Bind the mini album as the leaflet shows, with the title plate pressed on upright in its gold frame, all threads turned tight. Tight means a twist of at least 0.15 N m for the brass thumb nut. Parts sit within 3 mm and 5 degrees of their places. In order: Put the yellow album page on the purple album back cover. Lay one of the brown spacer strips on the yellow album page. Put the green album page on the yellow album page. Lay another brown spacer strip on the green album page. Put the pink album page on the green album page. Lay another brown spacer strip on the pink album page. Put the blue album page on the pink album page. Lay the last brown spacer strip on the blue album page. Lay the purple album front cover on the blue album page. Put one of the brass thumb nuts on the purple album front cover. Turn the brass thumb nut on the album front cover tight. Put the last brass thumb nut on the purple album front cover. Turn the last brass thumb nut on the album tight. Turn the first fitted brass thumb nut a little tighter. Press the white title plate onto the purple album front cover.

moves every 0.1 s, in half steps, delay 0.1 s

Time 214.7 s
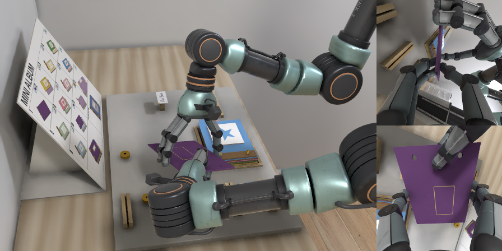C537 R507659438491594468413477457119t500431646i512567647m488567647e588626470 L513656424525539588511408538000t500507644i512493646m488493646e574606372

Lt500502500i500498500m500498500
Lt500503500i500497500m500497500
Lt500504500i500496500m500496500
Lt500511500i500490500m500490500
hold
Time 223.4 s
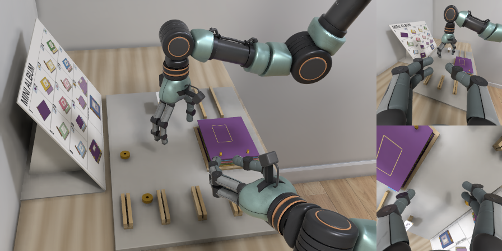C537 R495666473501600500443501418092t500443646i512551647m488552647e572621485 L522629395455520587589500546023t500521645i512480646m488481646e626629357

R406490481499440503500t500508500i500488500m500489500
R420492486499450503500t500509500i500488500m500489500
R432494488501458502500t500509500i500488500m500488500
R454494491501470502500t500509500i500488500m500488500
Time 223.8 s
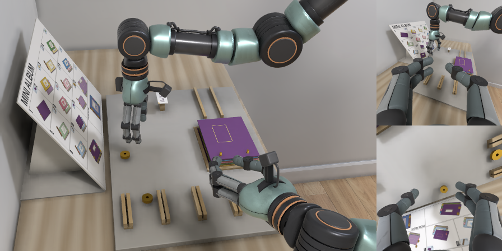C537 R473664469500600500486500401070t500451646i512538647m488539647e552606479 L522629395455520587589500546023t500521645i512480646m488481646e626629357

R479494494t500508500i500495500m500489500
R500498500498496501500t500511500i500494500m500494500
Rt500512500m500496500
R504498503t500512500
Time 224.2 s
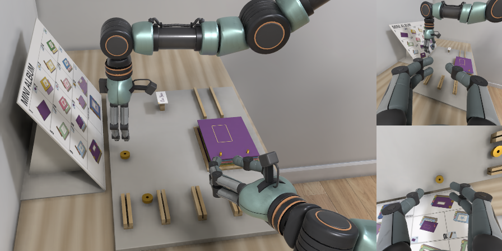C537 R467664468500600500500500400049t500462646i512528647m488527647e546599477 L522629395455520587589500546023t500521645i512480646m488481646e626629357

Rt500503499i500496499m500496499
Rt500503500i500499500m500499500
R502500499t500502500 L502502499
R502512499t500503500i500501500m500501500e496510497 L502514499e497514499
